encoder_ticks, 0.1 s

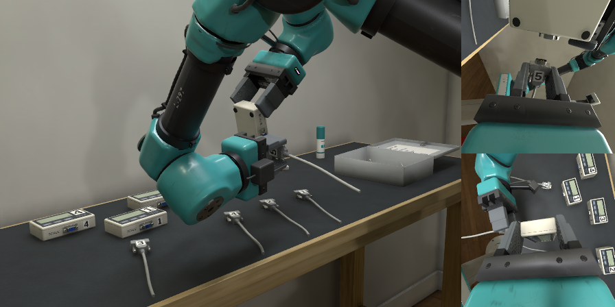R joints -24 36 96 31 26 -78, 635 49 247, 29 66 -70, 95 -31 10, 59. L joints 6 49 94 69 90 -57, 563 100 172, -18 -98 13, -8 15 99, 32. Camera 125 895 369, 54 -81 -21, -84 -55 -2
1773,2456,3137,2398,2348,1158,59,2121,2602,3119,2837,3073,1401,32

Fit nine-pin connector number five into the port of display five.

1767,2458,3139,2399,2341,1162,49,2122,2615,3132,2885,3125,1396,22
